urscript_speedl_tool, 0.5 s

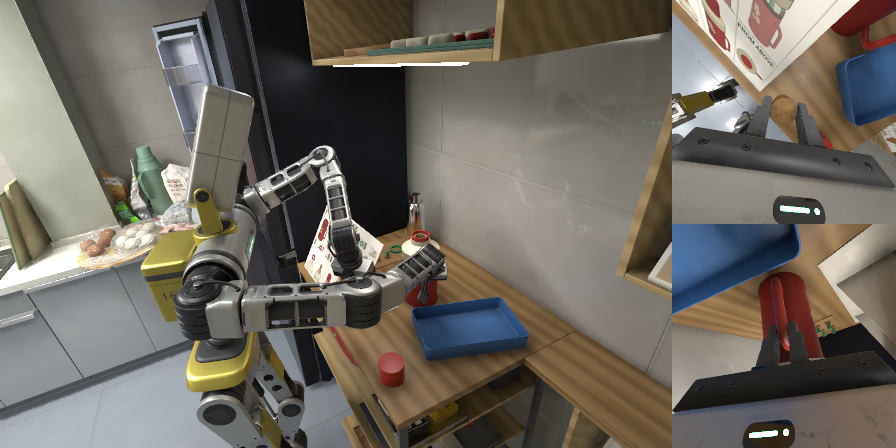R 195 668 863, 6 79 61, -99 0 10, 14. L -5 639 810, 12 96 23, 88 0 -47, 34. Base. Camera 1630, -5 46 89, 99 12 0

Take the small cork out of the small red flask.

speedl(in_tool([0.000, 0.000, 0.000, 0.00, 0.00, 0.00]), a=5) # right
rq_move(253) # right
speedl(in_tool([-0.091, -0.021, 0.181, 0.01, 0.00, -0.03]), a=5) # left
rq_move(254) # left
set_base([0.000, 0.000, 0.000])
